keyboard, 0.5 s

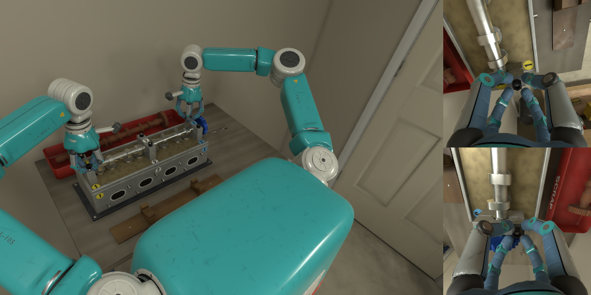R -48 566 836, 0 100 0, 3 0 100, 21, tips 0 -17 123, 17 0 124, 0 17 123, -17 0 123. L -297 565 549, 0 100 0, 96 0 -28, 21, tips 0 17 123, 17 0 123, 0 -17 123, -17 0 123. Base. Camera 732, 8 64 76, 99 -12 0

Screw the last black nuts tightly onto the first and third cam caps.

R> q60 L> q60
